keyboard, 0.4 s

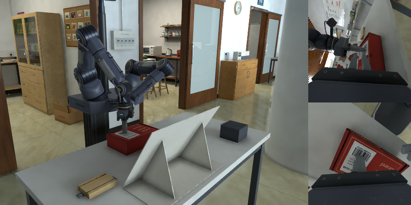R -147 457 1130, 0 100 0, 13 0 99, 0. L -163 419 1241, -1 18 -98, -19 97 17, 13. Base. Camera 538, 0 26 97, 100 -1 0

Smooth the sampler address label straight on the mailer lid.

R> a3 r6 w2
